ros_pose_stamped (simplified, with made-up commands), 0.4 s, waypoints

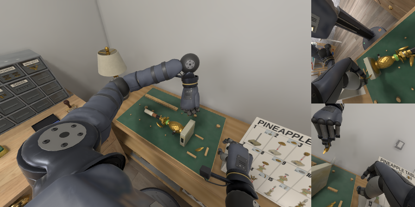R 446 -45 157, 58 26 -77, 80 0 61, 13, tips 15 27 125, 16 65 125, 6 44 74, -10 40 67, -21 39 60. L 491 143 211, 42 -22 -88, 89 30 35, 0, tips 14 -39 125, 16 -55 126, 7 -43 71, -10 -40 64, -21 -40 58. Base. Camera 113 51 612, 55 44 -71, 63 -78 0
right_pose: {position: {x: 0.4458, y: -0.0454, z: 0.1573}, orientation: {x: 0.634, y: 0.694, z: 0.312, w: 0.135}}
right_gripper: {position: 0.0126}
right_thumb: {thumb_x: 0.0151, thumb_y: 0.0266, thumb_z: 0.1247}
right_index: {index_x: 0.0156, index_y: 0.0647, index_z: 0.1255}
right_middle: {middle_x: 0.0062, middle_y: 0.0436, middle_z: 0.0742}
right_ring: {ring_x: -0.0098, ring_y: 0.0402, ring_z: 0.0666}
right_little: {little_x: -0.0213, little_y: 0.0390, little_z: 0.0600}
left_pose: {position: {x: 0.4906, y: 0.1427, z: 0.2112}, orientation: {x: 0.590, y: 0.769, z: 0.040, w: 0.243}}
left_gripper: {position: 0.0000}
left_thumb: {thumb_x: 0.0143, thumb_y: -0.0393, thumb_z: 0.1252}
left_index: {index_x: 0.0160, index_y: -0.0552, index_z: 0.1262}
left_middle: {middle_x: 0.0065, middle_y: -0.0435, middle_z: 0.0712}
left_ring: {ring_x: -0.0097, ring_y: -0.0403, ring_z: 0.0637}
left_little: {little_x: -0.0213, little_y: -0.0396, little_z: 0.0575}
base: {forward: 0.0000, left: 0.0000, turn_left: 0.000}

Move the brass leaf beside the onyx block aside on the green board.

right_pose: {position: {x: 0.4525, y: -0.0276, z: 0.1383}, orientation: {x: 0.551, y: 0.802, z: 0.223, w: 0.054}}
right_gripper: {position: 0.0037}
right_thumb: {thumb_x: 0.0152, thumb_y: 0.0326, thumb_z: 0.1241}
right_index: {index_x: 0.0159, index_y: 0.0599, index_z: 0.1250}
right_middle: {middle_x: 0.0061, middle_y: 0.0435, middle_z: 0.0742}
right_ring: {ring_x: -0.0099, ring_y: 0.0404, ring_z: 0.0662}
right_little: {little_x: -0.0214, little_y: 0.0390, little_z: 0.0595}
left_pose: {position: {x: 0.5194, y: 0.1777, z: 0.2066}, orientation: {x: 0.432, y: 0.888, z: 0.044, w: 0.152}}
left_thumb: {thumb_x: 0.0148, thumb_y: -0.0432, thumb_z: 0.1236}
left_index: {index_x: 0.0165, index_y: -0.0522, index_z: 0.1248}
left_middle: {middle_x: 0.0065, middle_y: -0.0435, middle_z: 0.0711}
left_ring: {ring_x: -0.0098, ring_y: -0.0404, ring_z: 0.0635}
left_little: {little_x: -0.0210, little_y: -0.0396, little_z: 0.0574}
